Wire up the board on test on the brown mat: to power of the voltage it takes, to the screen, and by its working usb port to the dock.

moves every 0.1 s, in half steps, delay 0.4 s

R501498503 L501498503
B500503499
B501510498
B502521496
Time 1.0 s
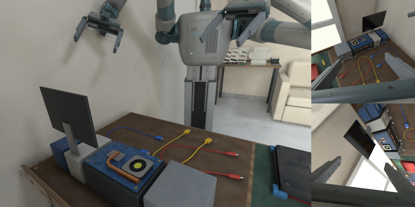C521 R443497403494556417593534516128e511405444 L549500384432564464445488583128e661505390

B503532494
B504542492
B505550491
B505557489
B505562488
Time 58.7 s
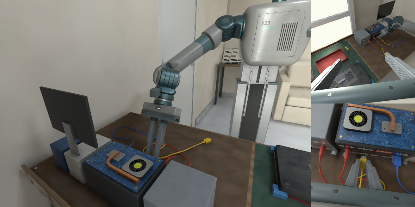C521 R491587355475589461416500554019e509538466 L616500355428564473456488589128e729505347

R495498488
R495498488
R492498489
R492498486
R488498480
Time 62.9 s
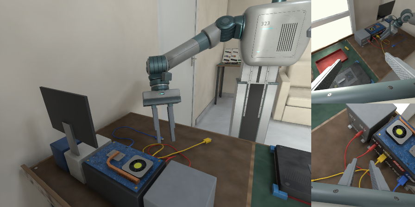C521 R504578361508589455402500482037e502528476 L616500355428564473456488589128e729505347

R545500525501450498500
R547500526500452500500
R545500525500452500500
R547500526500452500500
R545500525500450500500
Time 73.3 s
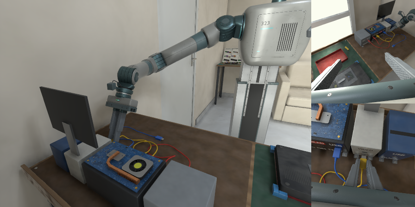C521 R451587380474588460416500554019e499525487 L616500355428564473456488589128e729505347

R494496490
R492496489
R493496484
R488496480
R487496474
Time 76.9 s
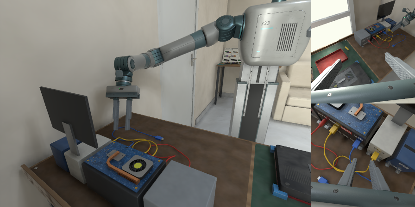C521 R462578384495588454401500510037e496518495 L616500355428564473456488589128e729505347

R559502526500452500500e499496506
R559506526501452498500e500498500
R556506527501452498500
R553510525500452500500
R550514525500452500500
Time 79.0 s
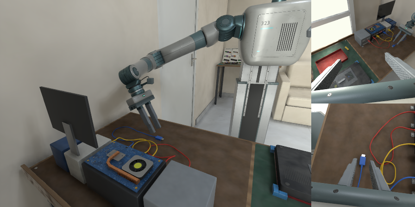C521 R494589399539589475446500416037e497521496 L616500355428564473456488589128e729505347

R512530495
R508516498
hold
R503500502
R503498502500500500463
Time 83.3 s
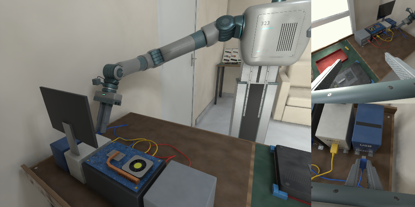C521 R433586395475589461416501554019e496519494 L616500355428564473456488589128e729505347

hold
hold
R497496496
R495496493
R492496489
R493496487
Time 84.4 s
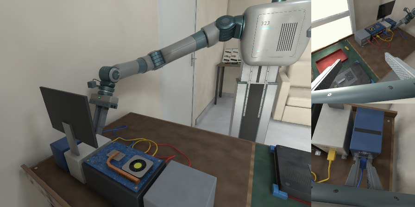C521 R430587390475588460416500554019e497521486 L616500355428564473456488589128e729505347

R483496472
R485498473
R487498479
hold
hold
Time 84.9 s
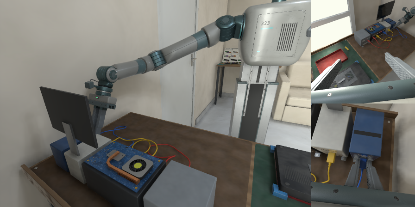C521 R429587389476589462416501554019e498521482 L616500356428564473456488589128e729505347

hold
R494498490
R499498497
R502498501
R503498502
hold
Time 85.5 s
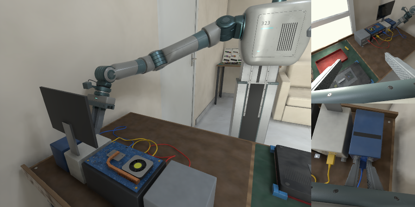C521 R428587388477590463416501554019e499521478 L617500356428564473456488589128e729505347

hold
hold
hold
R504496500500500500515
hold
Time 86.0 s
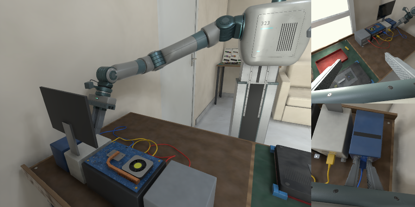C521 R428587388475589461416500554019e498521482 L616500355428564473456488589128e729505347

hold
hold
R503494504
R505484507
R510468515499500502536
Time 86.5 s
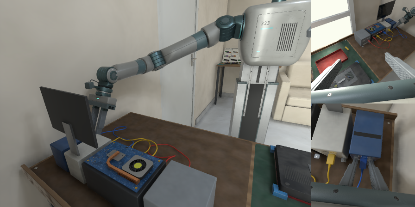C521 R429587388475589461416500554034e498521482 L616500355428564473456488589128e729505347

R520442530
R530418544
R539400558
R544392565e481428588
R544392565
R541400562
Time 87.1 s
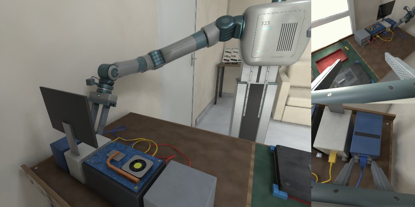C521 R430583390474588461416500554064e497519487 L616500355428564473456488589128e729505347

R535420549
R525442534
R514468519
hold
R505494503
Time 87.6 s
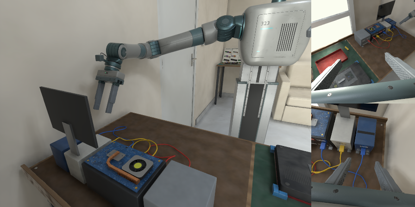C521 R438562403473588460416499554070e493504506 L616500355428564473456488589128e729505347

hold
hold
hold
hold
hold
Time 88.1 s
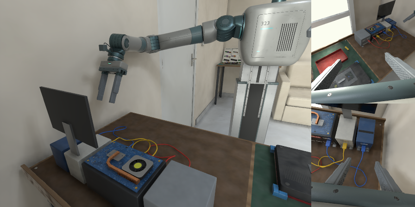C521 R441555407474588461416500554070e493498512 L616500355428564473456488589128e729505347

hold
hold
hold
hold
hold
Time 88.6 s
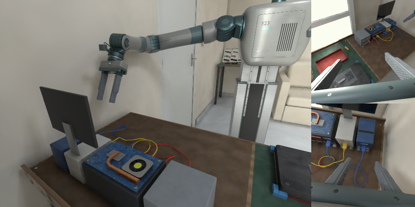C521 R441554407474588461416500554070e493498512 L616500355428564473456488589128e729505347

hold
hold
hold
hold
hold
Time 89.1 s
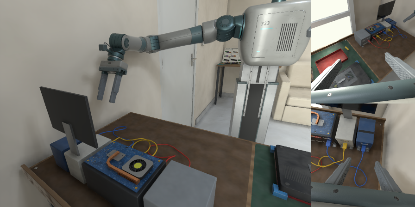C521 R441555407474588461416500554070e493498512 L616500355428564473456488589128e729505347

done
